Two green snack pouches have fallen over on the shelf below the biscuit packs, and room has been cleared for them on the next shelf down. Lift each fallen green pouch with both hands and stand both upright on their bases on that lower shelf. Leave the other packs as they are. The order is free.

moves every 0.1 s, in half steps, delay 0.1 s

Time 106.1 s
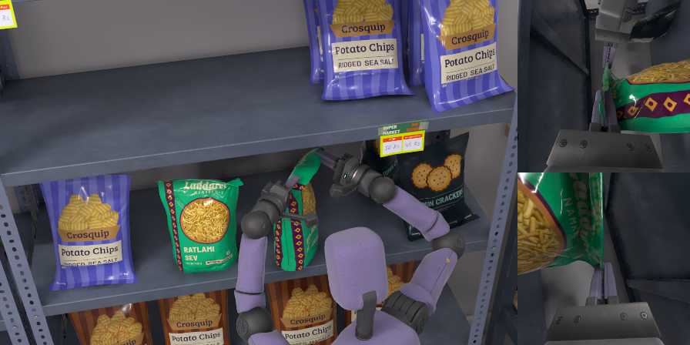C536 R524764629419477554518403486001e604809588 L510763602552497585483597514000e484808526

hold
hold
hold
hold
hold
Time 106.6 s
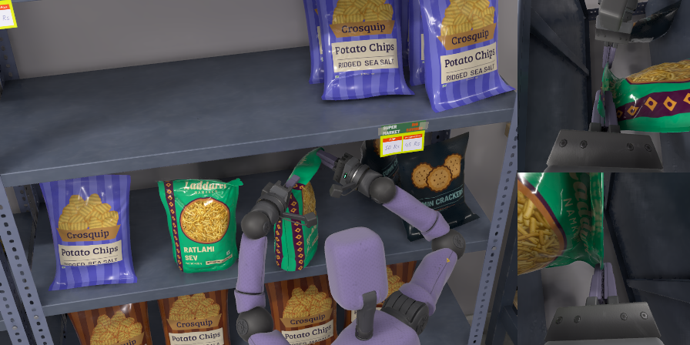C536 R524764629419477554518403486001e604809588 L510763602552497585483597514000e484808526

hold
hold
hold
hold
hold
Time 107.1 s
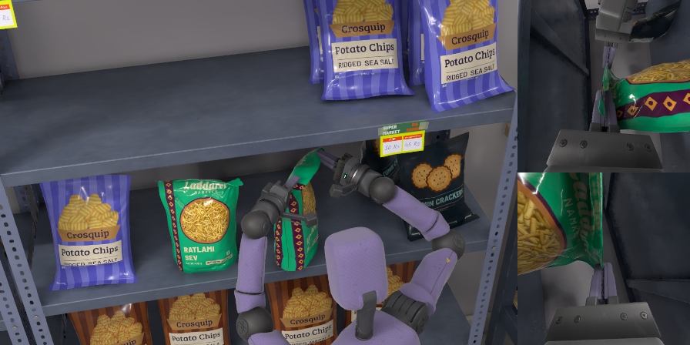C536 R524764629419477554518403486001e604809588 L510763602552497585483597514000e484808526

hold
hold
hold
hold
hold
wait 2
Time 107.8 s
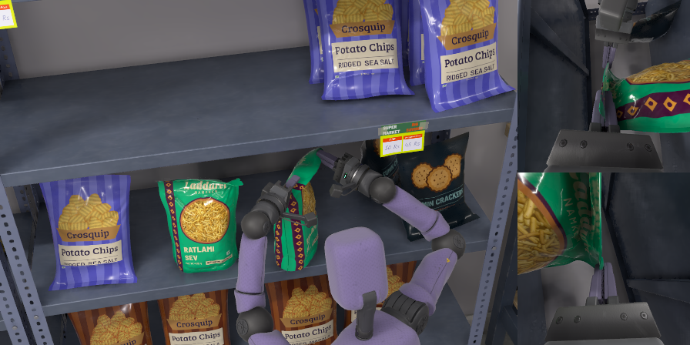C536 R524764629419477554518403486001e604809588 L510763602552497585483597514000e484808526

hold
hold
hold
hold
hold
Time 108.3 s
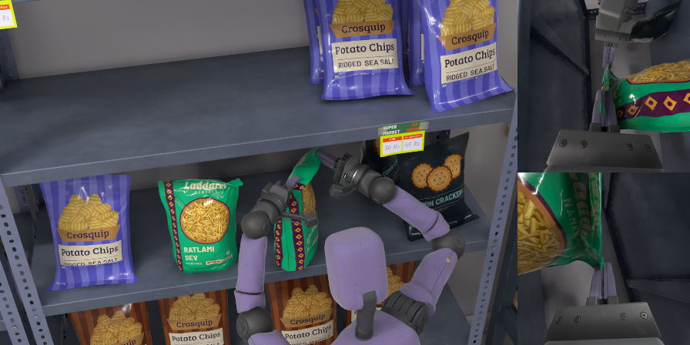C536 R524764629419477554518403486001e604809588 L510763602552497585483597514000e484808526

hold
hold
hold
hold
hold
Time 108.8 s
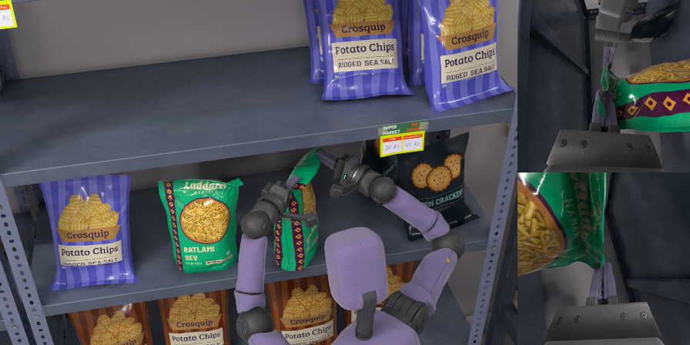C536 R524764629419477554518403486001e604809588 L510763602552497585483597514000e484808526

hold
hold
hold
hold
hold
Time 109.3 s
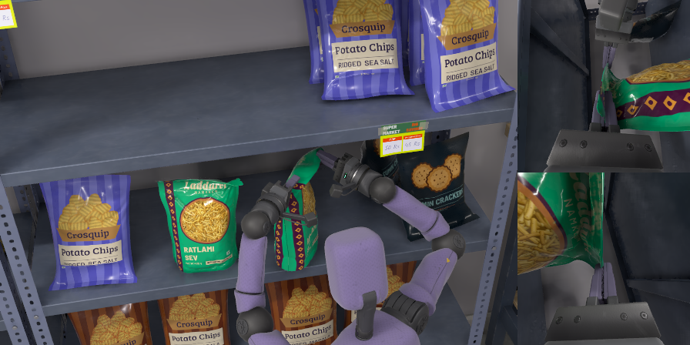C536 R524764629419477554518403486001e604809588 L510763602552497585483597514000e484808526

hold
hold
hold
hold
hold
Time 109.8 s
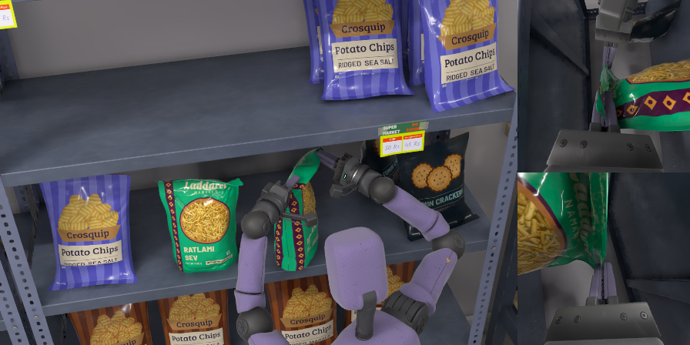C536 R524764629419477554518403486001e604809588 L510763602552497585483597514000e484808526

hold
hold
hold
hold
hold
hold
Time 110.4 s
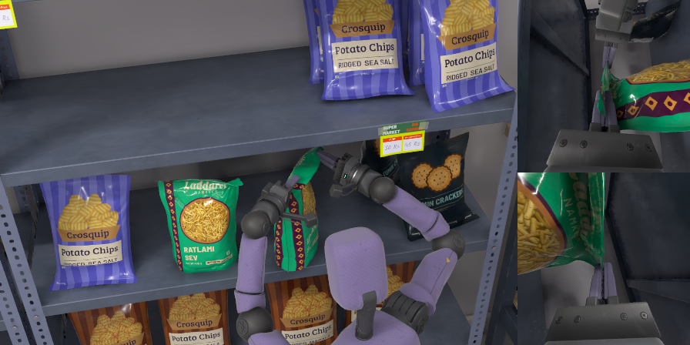C536 R524764629419477554518403486001e604809588 L510763602552497585483597514000e484808526

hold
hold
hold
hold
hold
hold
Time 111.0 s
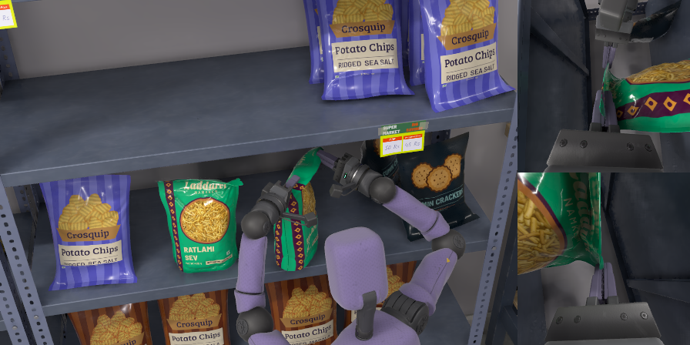C536 R524764629419477554518403486001e604809588 L510763602552497585483597514000e484808526

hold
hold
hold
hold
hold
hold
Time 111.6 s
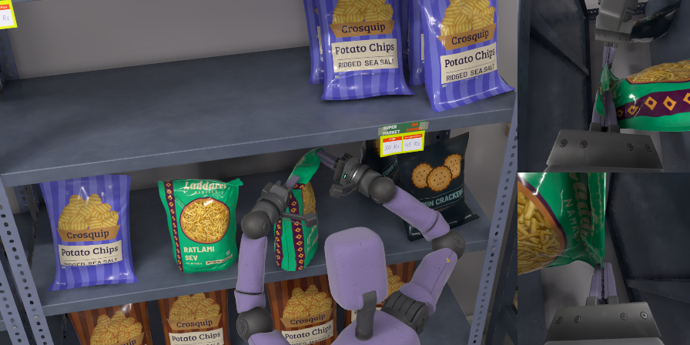C536 R524764629419477554518403486001e604809588 L510763602552497585483597514000e484808526

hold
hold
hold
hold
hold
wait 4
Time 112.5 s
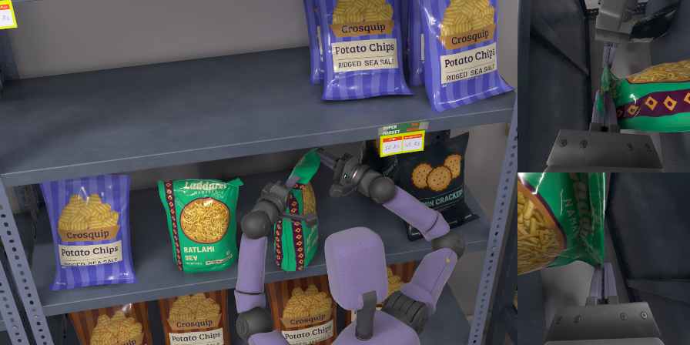C536 R524764629419477554518403486001e604809588 L510763602552497585483597514000e484808526

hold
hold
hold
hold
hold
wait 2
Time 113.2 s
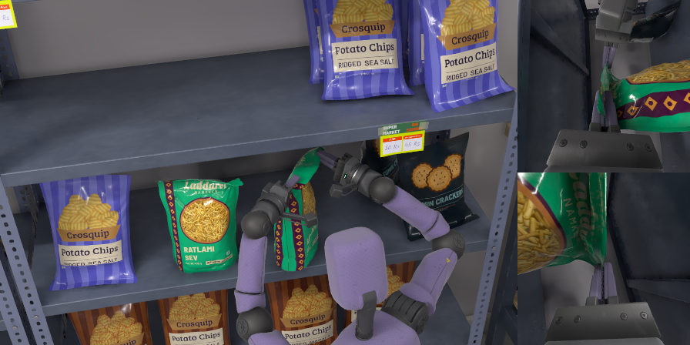C536 R524764629419477554518403486001e604809588 L510763602552497585483597514000e484808526

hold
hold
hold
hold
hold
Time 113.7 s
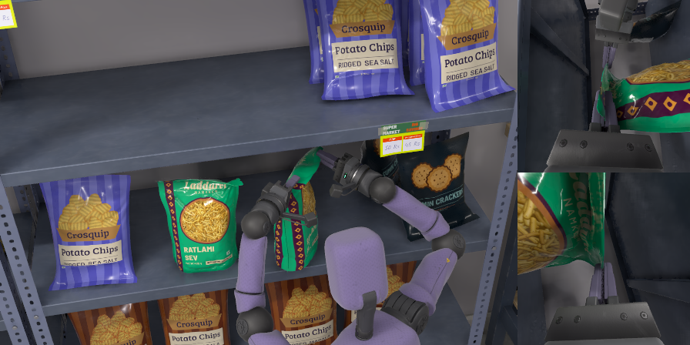C536 R524764629419477554518403486001e604809588 L510763602552497585483597514000e484808526

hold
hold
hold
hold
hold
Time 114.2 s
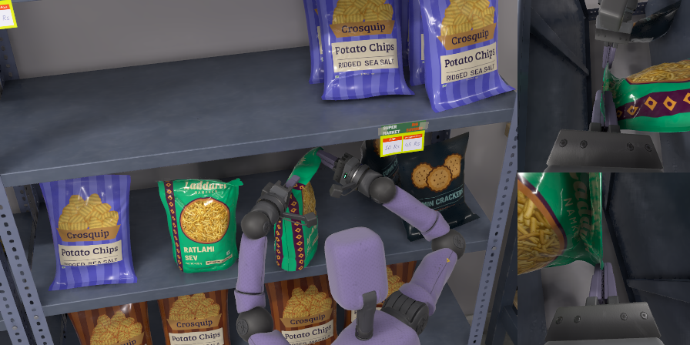C536 R524764629419477554518403486001e604809588 L510763602552497585483597514000e484808526

R499498496502500501528
R501494496
R505492493500500500500
R511494487
R521496478
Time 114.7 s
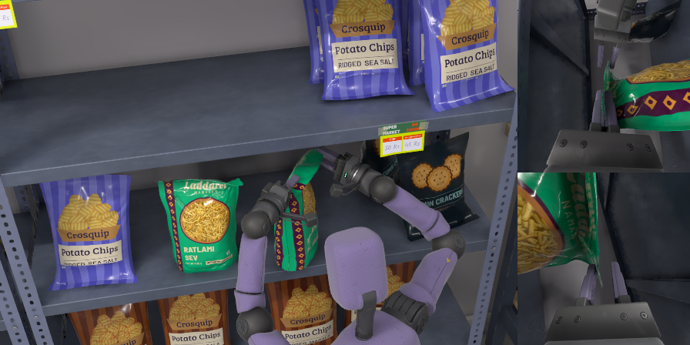C536 R525763628419477554518403485028e605809588 L510763602552497585483597514000e484808526

R529498466 L502498494501500498500
R535500451 L501498496495500490500
R536498436 L501496496488500481500
R535496426 L502494494481502470500
R539494423 L500494494475502457500
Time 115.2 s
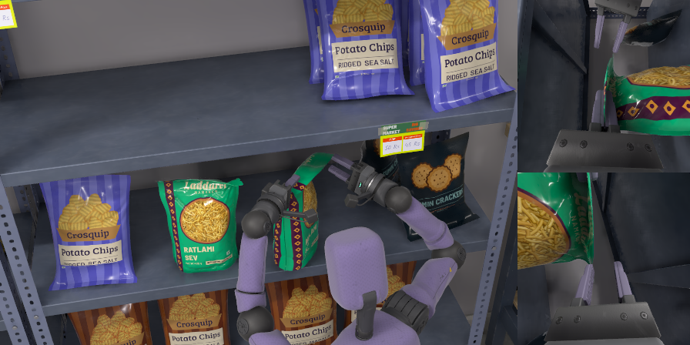C536 R534763616419477554518403485029e605818588 L511762602552497585493599507000e484808527

R548492426 L499494496472500449500
R558490434 L499492496468500446500e500494500
R565492443 L499492497467502445500
R568492454 L497494497467502445500e501488498
R558492470 L497494497467502445500
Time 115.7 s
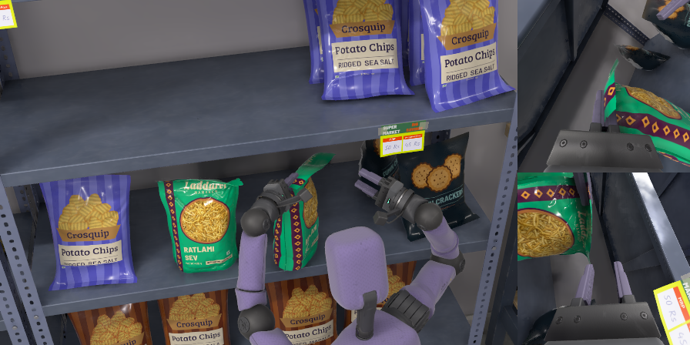C536 R551761598419477554518403485029e605823588 L510761602552497585545586475000e485805526

R545494480 L494494498468502446500
R530496487 L496494499470502449500
R516496491 L496494499472500454500
L497496497479500463500
L498498495486500474500
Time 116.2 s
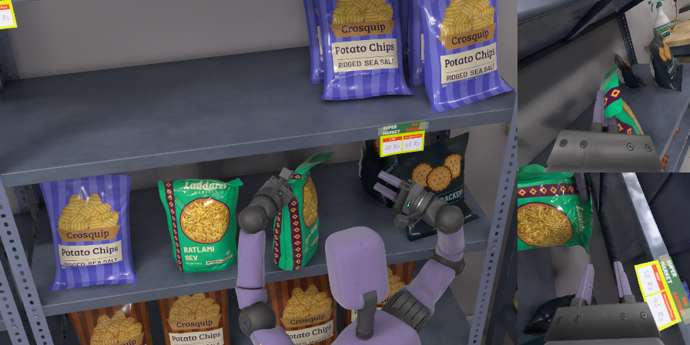C536 R558761596419477554518403485029e605823588 L509760603552497585576548456001e486804527

L499498496494500487500
hold
hold
L501498496500500500500
hold
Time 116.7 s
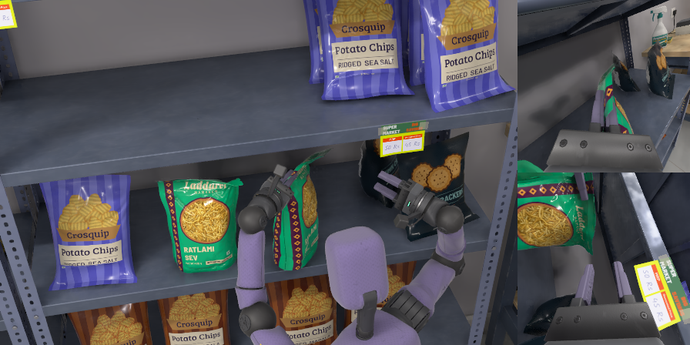C536 R558761596419477554518403485029e605823588 L508760603552497586578542454001e486804527

hold
hold
L500500494
hold
hold
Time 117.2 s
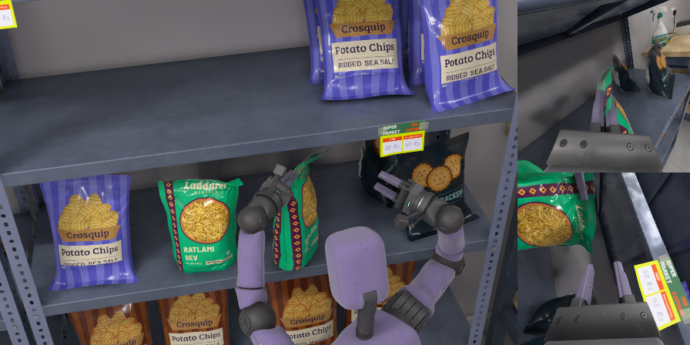C536 R558761596419477554518403485029e605823588 L508760603552497586578542454000e486804527

hold
hold
hold
hold
hold
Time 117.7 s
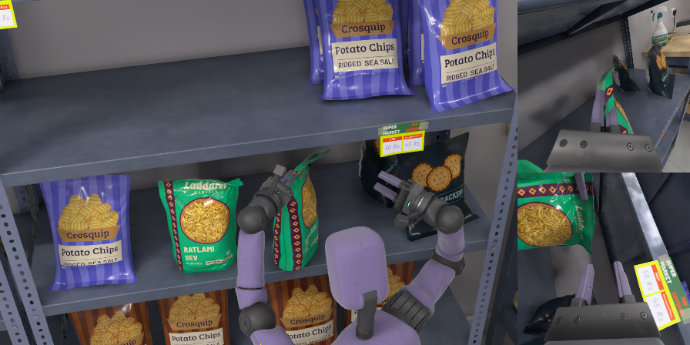C536 R558761596419477554518403485029e605823588 L508760603552497586578542454001e486804527

hold
hold
hold
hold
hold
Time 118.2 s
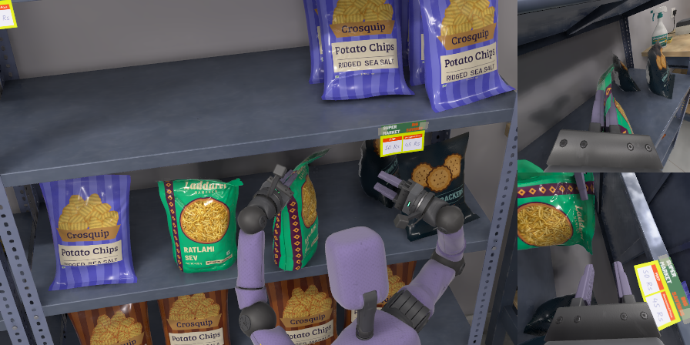C536 R558761596419477554518403485029e605823588 L508760603552497586578542454000e486804527

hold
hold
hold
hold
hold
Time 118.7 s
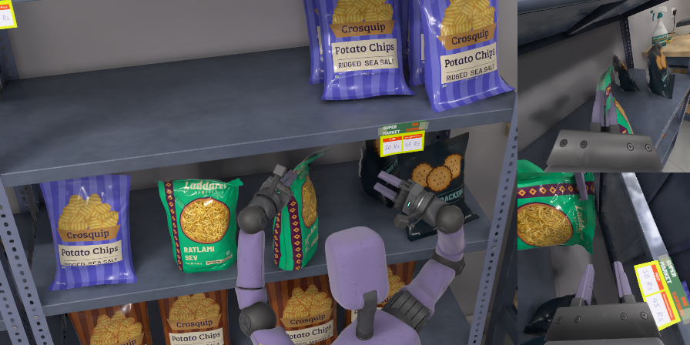C536 R558761596419477554518403485029e605823588 L508760603552497586578542454001e486804527

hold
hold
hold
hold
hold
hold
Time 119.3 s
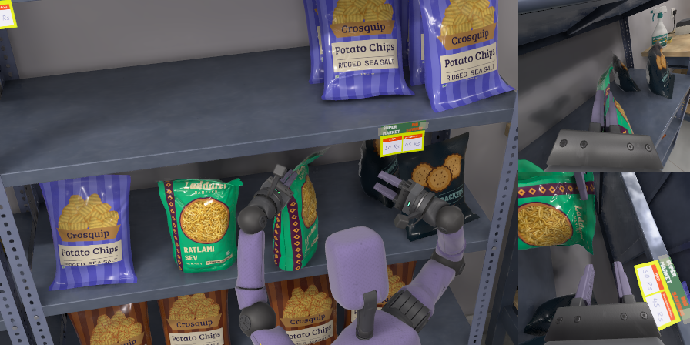C536 R558761596419477554518403485029e605823588 L508760603552497586578542454001e486804527

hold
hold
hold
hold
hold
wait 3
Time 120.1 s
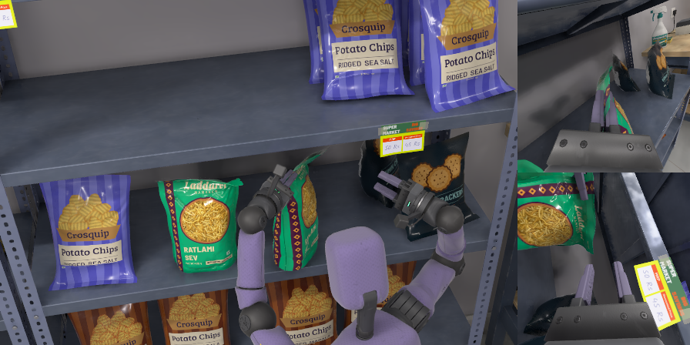C536 R558761596419477554518403485029e605823588 L508760603552497586578542454001e486804527

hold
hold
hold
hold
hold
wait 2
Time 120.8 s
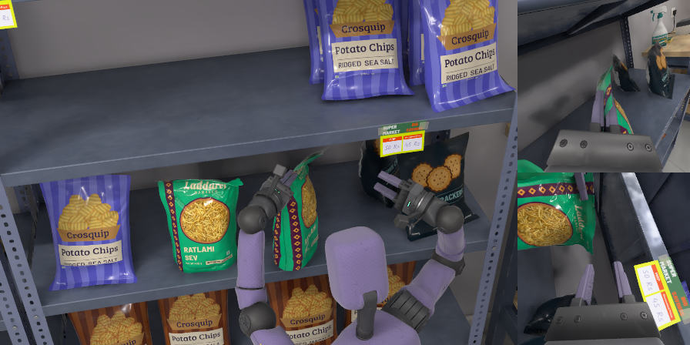C536 R558761596419477554518403485029e605823588 L508760603552497586578542454001e486804527

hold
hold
L501504496
L502508494500500500540
L502506494500500500540
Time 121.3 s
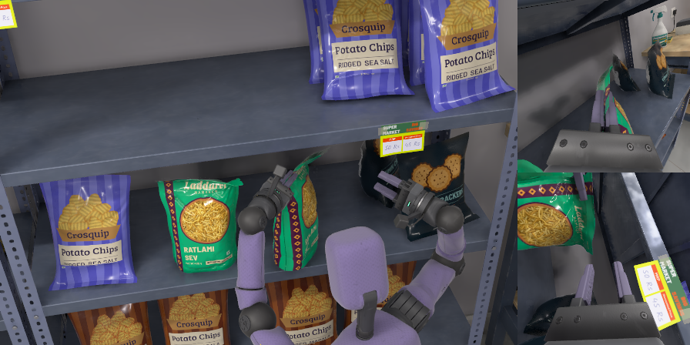C536 R558761596419477554518403485029e605823588 L508761603552497586578542454001e485805527

L501500496500500500540
L501498496500500500540
L501500496500500500540
L499500496500500500540
L499498496500500500540
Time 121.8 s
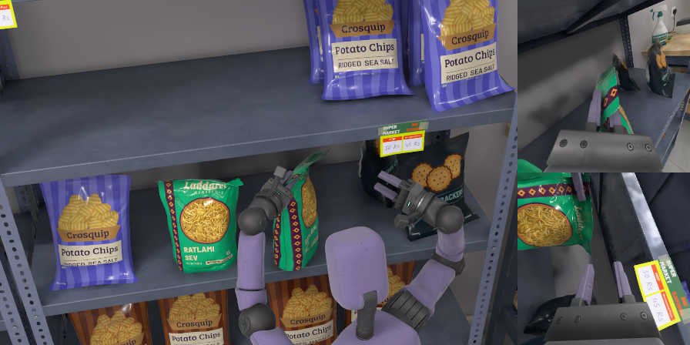C536 R558761596419477554518403485029e605823588 L508761603552498586578542454022e485805527

L502498494500500500528
hold
hold
hold
hold
